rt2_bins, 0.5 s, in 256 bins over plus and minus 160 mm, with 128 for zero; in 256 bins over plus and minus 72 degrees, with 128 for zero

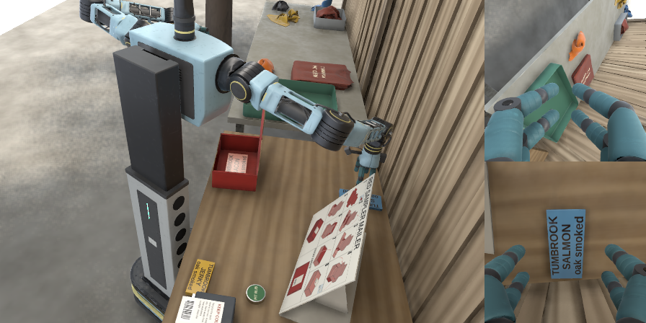R 390 -557 892, 1 0 -100, 90 44 1, 92, tips 18 -54 131, 19 54 131, -19 54 131, -19 -54 131. L 513 350 1127, 80 -9 -60, 60 0 80, 14, tips 19 16 131, 19 -15 131, -19 -15 131, -19 15 131. Base. Camera -730 -811 1770, 64 46 -62, 62 -78 6

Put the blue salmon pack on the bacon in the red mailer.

0 133 119 98 128 128 128 76 128 131 129 128 122 129 128 122 129 128 134 129 128 129 128 128 128 128 222 128 128 128 128 128 128 128 128 128 128 128 128 128 128 128
